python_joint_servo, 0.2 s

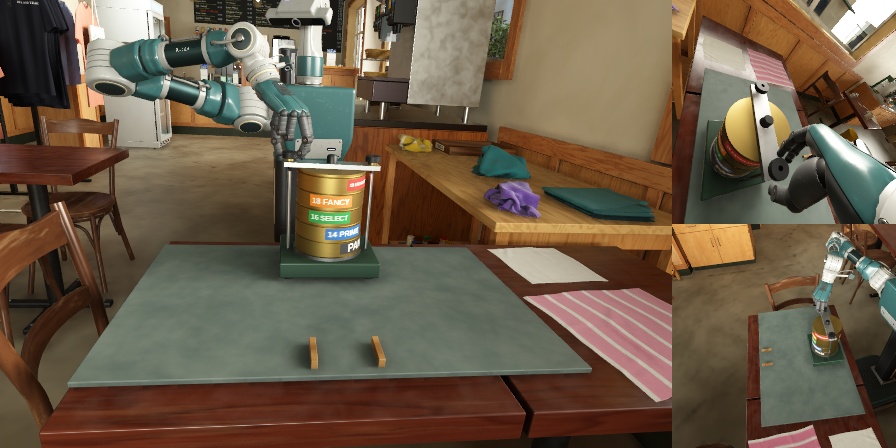R joints 126 67 -99 131 101 -67 25, 403 -121 262, -1 -3 -100, 75 66 -3, 37, tips 15 20 124, 24 72 125, 6 72 125, -10 42 59, -22 41 53. Torso joints 565. Base. Camera 1266 -281 412, -90 28 -33, 28 96 6
arm.servo_j([2.198, 1.163, -1.724, 2.282, 1.763, -1.172, 0.443])
arm.gripper.move(0.037)
arm.move_thumb(0.015, 0.020, 0.124)
arm.move_index(0.024, 0.072, 0.125)
arm.move_middle(0.006, 0.072, 0.125)
arm.move_ring(-0.010, 0.042, 0.059)
arm.move_little(-0.022, 0.041, 0.053)
torso.move(0.565)
base.move(0.000, 0.000, 0.000)

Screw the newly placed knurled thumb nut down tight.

arm.servo_j([2.039, 1.166, -1.612, 2.146, 2.034, -1.172, -0.154])
arm.move_thumb(0.016, 0.020, 0.124)
arm.move_middle(0.007, 0.073, 0.125)
arm.move_ring(-0.010, 0.040, 0.064)
arm.move_little(-0.022, 0.039, 0.056)
